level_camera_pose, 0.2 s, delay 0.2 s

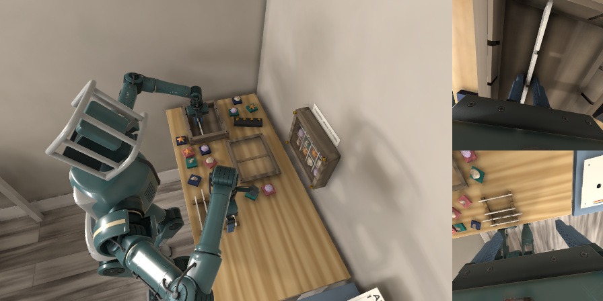R -2 859 422, 0 100 0, 28 0 -96, 110. L -150 1158 1118, 0 100 0, 96 0 27, 20. Base. Camera 1180, 0 78 62, 100 0 0
R500715356500600500528500404110 L462789529500600500596500527020 B500500500

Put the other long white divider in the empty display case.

R500715355 L463784529500600500596500527020
